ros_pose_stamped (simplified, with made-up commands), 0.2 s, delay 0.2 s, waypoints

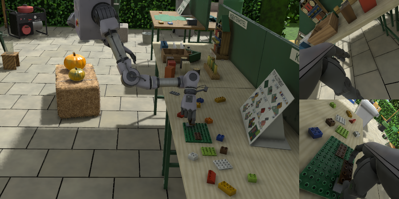R 401 -603 45, 0 -1 -100, -41 -91 1, 30, tips 15 16 109, 24 77 110, 5 45 63, -12 43 56, -28 40 51. L 344 484 26, 0 0 -100, -100 0 0, 96, tips 15 12 123, 26 -105 124, 5 -106 125, -16 -106 122, -40 -102 103. Base. Camera -286 -1948 819, 30 87 -40, 95 -31 4
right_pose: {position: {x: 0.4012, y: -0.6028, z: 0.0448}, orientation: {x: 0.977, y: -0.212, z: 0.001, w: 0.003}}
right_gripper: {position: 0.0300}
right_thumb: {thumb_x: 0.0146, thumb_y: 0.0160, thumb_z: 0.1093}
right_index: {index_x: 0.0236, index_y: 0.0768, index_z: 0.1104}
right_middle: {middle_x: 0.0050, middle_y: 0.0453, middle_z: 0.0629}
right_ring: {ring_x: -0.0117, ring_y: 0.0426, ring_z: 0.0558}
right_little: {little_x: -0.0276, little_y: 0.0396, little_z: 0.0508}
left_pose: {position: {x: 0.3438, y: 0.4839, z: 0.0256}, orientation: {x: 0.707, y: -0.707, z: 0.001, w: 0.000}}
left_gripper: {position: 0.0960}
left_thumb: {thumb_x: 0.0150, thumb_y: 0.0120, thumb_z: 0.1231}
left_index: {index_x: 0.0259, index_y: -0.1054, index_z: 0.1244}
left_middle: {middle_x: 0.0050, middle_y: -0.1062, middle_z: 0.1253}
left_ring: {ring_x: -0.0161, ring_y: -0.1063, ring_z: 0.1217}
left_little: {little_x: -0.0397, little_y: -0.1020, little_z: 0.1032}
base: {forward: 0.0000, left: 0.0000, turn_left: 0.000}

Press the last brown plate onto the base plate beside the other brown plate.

right_pose: {position: {x: 0.3574, y: -0.6710, z: 0.0377}, orientation: {x: 0.977, y: -0.215, z: 0.001, w: 0.004}}
right_gripper: {position: 0.0146}
right_thumb: {thumb_x: 0.0160, thumb_y: 0.0247, thumb_z: 0.1078}
right_index: {index_x: 0.0227, index_y: 0.0681, index_z: 0.1080}
right_middle: {middle_x: 0.0050, middle_y: 0.0446, middle_z: 0.0634}
right_ring: {ring_x: -0.0116, ring_y: 0.0419, ring_z: 0.0564}
right_little: {little_x: -0.0272, little_y: 0.0389, little_z: 0.0513}
left_pose: {position: {x: 0.3437, y: 0.4839, z: 0.0253}, orientation: {x: 0.707, y: -0.707, z: 0.000, w: 0.000}}
base: {forward: 0.0003, left: 0.0000, turn_left: 0.000}
